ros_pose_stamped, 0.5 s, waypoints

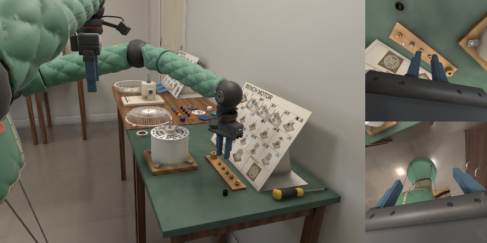R 454 -184 368, 0 0 -100, 0 -100 0, 110. L 853 -114 92, -1 0 -100, -51 86 0, 23. Camera 511 -947 540, 21 91 -35, 98 -22 3
right_pose: {position: {x: 0.4538, y: -0.1838, z: 0.3684}, orientation: {x: 1.000, y: 0.000, z: -0.001, w: 0.000}}
right_gripper: {position: 0.1100}
left_pose: {position: {x: 0.8531, y: -0.1135, z: 0.0921}, orientation: {x: 0.262, y: -0.965, z: -0.002, w: 0.004}}
left_gripper: {position: 0.0228}

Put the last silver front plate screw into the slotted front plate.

right_pose: {position: {x: 0.4536, y: -0.1838, z: 0.3684}, orientation: {x: 1.000, y: 0.000, z: -0.001, w: 0.001}}
left_pose: {position: {x: 0.8773, y: -0.1469, z: 0.0624}, orientation: {x: 0.399, y: -0.917, z: -0.001, w: 0.001}}
